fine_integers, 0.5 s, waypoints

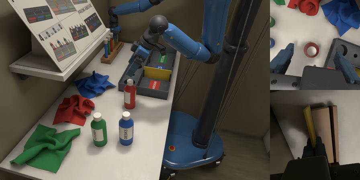R 654 -278 52, 0 0 -100, -100 1 0, 8. L 358 336 234, 46 8 -88, 17 -99 0, 94. Base. Camera 164 1080 704, 18 -77 -62, -97 -25 3
65419,-27792,5249,22078,-22337,-34,773,35789,33576,23410,-29980,-2572,-7431,9400,0,0,0

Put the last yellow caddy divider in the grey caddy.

64979,-27789,9955,22080,-22333,-35,0,35787,33580,23407,-29980,-2572,-7430,9400,-4,0,-2
